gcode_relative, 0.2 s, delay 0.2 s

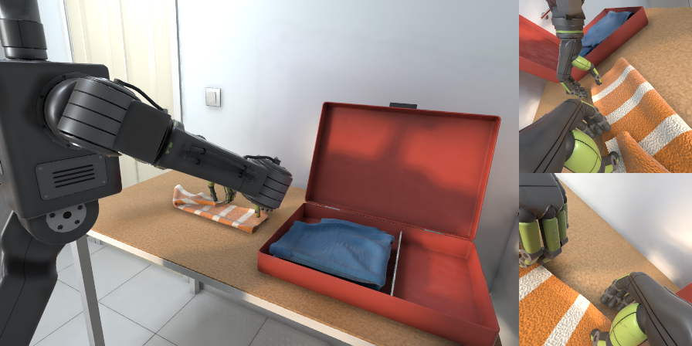R 611 -93 25, 1 1 -100, 96 28 2, 40, tips 15 19 124, 21 74 126, 4 75 125, -13 75 122, -28 77 109. L 569 70 30, 1 -5 -100, -21 98 -5, 33, tips 15 -25 123, 21 -72 125, 4 -74 125, -13 -75 122, -28 -77 109. Base. Camera -167 -682 501, 75 58 -33, 62 -78 4

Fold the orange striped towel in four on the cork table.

T1 G91 G1 X-2.3 Y-0.8 Z-0.6 A0.0 B0.0 C0.0 S30.6
T1 M100 (thumb) -0.3 5.1 0.0
T1 M100 (index) 0.0 -4.1 0.0
T1 M100 (middle) 0.0 -5.7 -0.1
T1 M100 (ring) 0.0 -1.0 0.0
T1 M100 (little) 0.0 -1.0 0.0
T2 G91 G1 X-0.5 Y1.2 Z-0.7 A0.0 B0.0 C0.0 S24.4
T2 M100 (thumb) 0.1 -12.1 -2.1
T2 M100 (index) 0.2 6.6 -2.0
T2 M100 (middle) 0.0 4.2 -1.0
T2 M100 (ring) 0.0 3.0 0.0
T2 M100 (little) 0.0 3.1 0.0
